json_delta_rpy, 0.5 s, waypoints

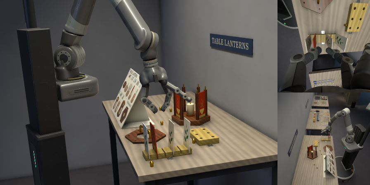R 283 -399 211, 12 -5 -99, 93 -35 13, 13, tips 0 -19 176, 30 125 157, 0 17 178, -30 125 157. Base. Camera -483 -1592 614, 48 85 -23, 86 -50 -6

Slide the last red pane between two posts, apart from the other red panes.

{"arm": {"position": {"x": -33.7, "y": -5.2, "z": -38.6}, "rotation": {"roll": 0.3, "pitch": 0.6, "yaw": 3.0}, "grip": 0.09, "thumb": {"thumb_x": 0.0, "thumb_y": -0.2, "thumb_z": 0.0}, "index": {"index_x": 0.0, "index_y": 0.4, "index_z": 0.2}, "middle": {"middle_x": 0.0, "middle_y": -0.6, "middle_z": 0.0}, "ring": {"ring_x": 0.0, "ring_y": -0.8, "ring_z": 0.7}}}
